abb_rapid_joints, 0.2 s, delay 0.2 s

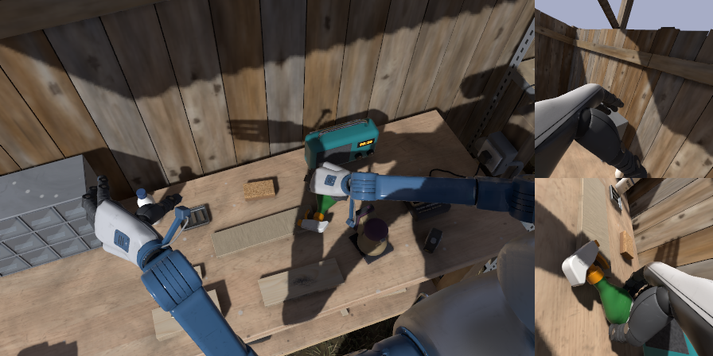R joints 44 25 -76 89 14 -53 19, 761 -26 915, 31 -28 -91, 67 74 0, 74, tips 21 19 176, 30 114 178, 6 116 178, -18 111 173, -39 114 155. L joints 14 14 36 142 18 -87 55, 616 521 1424, 82 -24 -52, -41 -88 -25, 136, tips 21 15 175, 30 -148 177, 6 -149 178, -18 -150 173, -40 -147 146. Torso joints 639. Camera 28 376 2219, 55 -14 -83, -31 -95 -5
T_ROB_R: MoveAbsJ [44.5,25.2,-75.8,88.9,13.7,-53.1,19.3], vmax, fine, tool0;
T_ROB_R: g_MoveTo 73.9;
T_ROB_R: Set_thumb [21.4,19.5,176.4];
T_ROB_R: Set_index [29.9,113.8,177.9];
T_ROB_R: Set_middle [5.8,115.5,178.0];
T_ROB_R: Set_ring [-17.9,111.1,173.0];
T_ROB_R: Set_little [-38.9,113.5,155.2];
T_ROB_L: MoveAbsJ [13.5,14.1,36.2,142.4,18.0,-86.7,55.4], vmax, fine, tool0;
T_ROB_L: g_MoveTo 136.3;
T_ROB_L: Set_thumb [21.3,15.4,175.3];
T_ROB_L: Set_index [29.9,-148.5,177.0];
T_ROB_L: Set_middle [5.6,-149.0,177.9];
T_ROB_L: Set_ring [-17.8,-149.9,172.6];
T_ROB_L: Set_little [-39.9,-147.0,145.9];
Set_torso [638.8];

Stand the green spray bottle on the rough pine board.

T_ROB_R: MoveAbsJ [45.6,26.0,-74.5,92.6,15.2,-56.8,19.3], vmax, fine, tool0;
T_ROB_R: g_MoveTo 58.9;
T_ROB_R: Set_thumb [23.4,51.5,171.4];
T_ROB_R: Set_index [28.9,94.8,175.9];
T_ROB_R: Set_middle [5.8,103.5,176.0];
T_ROB_R: Set_ring [-17.9,106.1,171.9];
T_ROB_R: Set_little [-38.9,110.5,155.2];
T_ROB_L: MoveAbsJ [13.5,14.1,36.3,142.5,18.1,-86.7,55.4], vmax, fine, tool0;
